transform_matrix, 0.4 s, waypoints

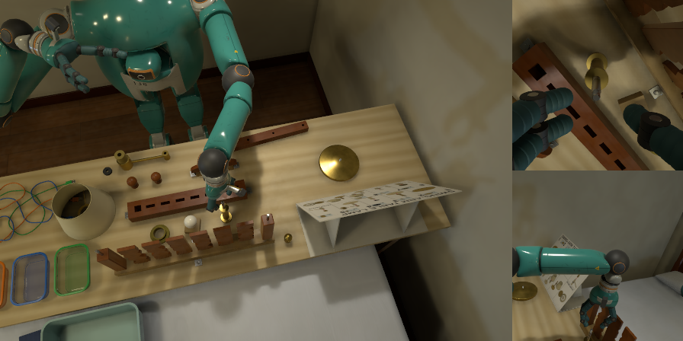R 389 -53 546, 57 82 -7, 79 -53 32, 126, tips 0 -75 146, 12 74 147, -12 74 147. L 634 157 200, 0 0 -100, 77 -63 0, 38, tips 0 29 145, 12 -27 147, -12 -27 147. Base. Camera 1039 175 1217, -42 9 -90, 21 98 0
right matrix: -0.223 0.789 0.572 0.389 0.237 -0.525 0.817 -0.053 0.946 0.318 -0.071 0.546; gripper: 0.126; thumb: 0.000 -0.075 0.146; index: 0.012 0.074 0.147; middle: -0.012 0.074 0.147
left matrix: 0.634 0.773 -0.003 0.634 0.773 -0.634 0.000 0.157 -0.003 -0.002 -1.000 0.200; gripper: 0.038; thumb: 0.000 0.029 0.145; index: 0.012 -0.027 0.147; middle: -0.012 -0.027 0.147
base: 0.000 0.000 0.000

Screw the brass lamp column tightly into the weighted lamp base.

right matrix: -0.227 0.788 0.573 0.389 0.237 -0.526 0.817 -0.052 0.945 0.321 -0.068 0.546
left matrix: 0.635 0.772 -0.002 0.634 0.772 -0.635 -0.002 0.157 -0.002 0.000 -1.000 0.186; gripper: 0.040; index: 0.012 -0.028 0.147; middle: -0.012 -0.028 0.147
